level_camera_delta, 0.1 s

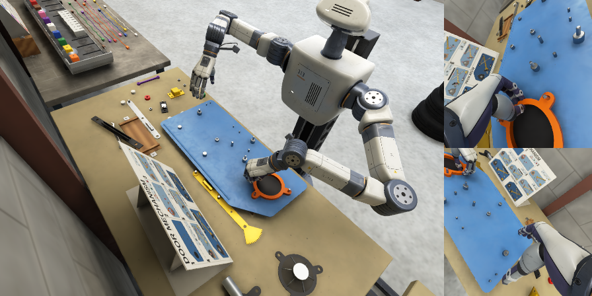R -29 664 878, 0 100 0, -44 1 -90, 96, tips 15 -12 123, 21 106 124, 4 106 125, -13 107 122, -28 104 102. L 172 787 501, 3 100 -8, 96 -5 -28, 4, tips 15 -35 124, 24 -53 124, 5 -54 125, -10 -43 55, -22 -42 51. Base. Camera 826, 5 77 63, 100 -6 0

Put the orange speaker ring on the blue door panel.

R500500500t500500500i500500500r500500500l500500500 L500500500500500500496t500492497i499503499m500505497r500500500l501500500 B500500500
